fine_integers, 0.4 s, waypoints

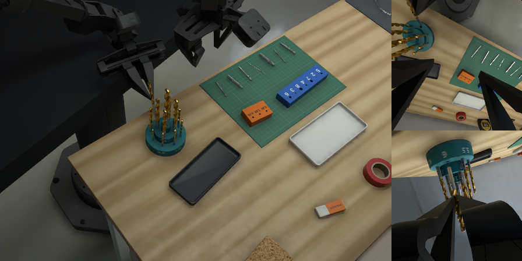R 284 -58 884, 92 -35 -19, 36 93 1, 4. L 351 34 982, 4 4 -100, 3 100 4, 66. Camera 659 -449 1566, -30 47 -83, 77 63 8
28413,-5824,88366,3296,17342,-2638,442,35149,3411,98243,429,30993,674,6600

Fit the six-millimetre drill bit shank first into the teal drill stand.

29173,-5913,87905,3333,17315,-2601,31,35161,3405,98245,424,30988,660,6600
